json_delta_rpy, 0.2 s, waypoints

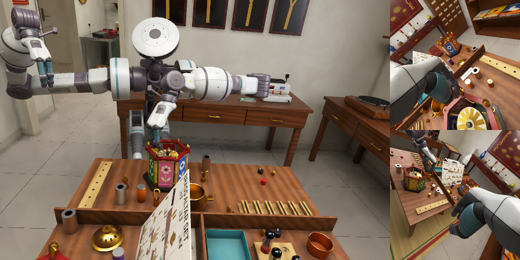R 423 -477 1154, 0 0 -100, 94 34 0, 24, tips 21 35 153, 30 80 155, 6 81 154. L 683 -61 976, -1 2 -100, -87 50 2, 0, tips 21 -49 152, 31 -65 155, 6 -60 152. Base. Camera 1542 -189 1475, -85 28 -44, 27 96 8

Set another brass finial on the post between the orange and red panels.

{"right": {"position": {"x": -1.0, "y": 0.8, "z": 0.3}, "rotation": {"roll": 0.0, "pitch": -0.1, "yaw": 0.0}, "thumb": {"thumb_x": 0.8, "thumb_y": -0.6, "thumb_z": -0.3}, "index": {"index_x": 0.0, "index_y": -0.2, "index_z": -0.2}, "middle": {"middle_x": 0.0, "middle_y": 0.1, "middle_z": 0.0}}, "left": {"position": {"x": 0.7, "y": 39.5, "z": 17.4}, "rotation": {"roll": 0.0, "pitch": 0.0, "yaw": 1.2}, "grip": 0.10, "thumb": {"thumb_x": 0.0, "thumb_y": 9.6, "thumb_z": 1.1}, "index": {"index_x": 0.0, "index_y": -9.8, "index_z": 0.1}, "middle": {"middle_x": 0.0, "middle_y": -14.0, "middle_z": 1.7}}, "base": {"forward": -0.2, "left": 0.2, "turn_left": 0.0}}
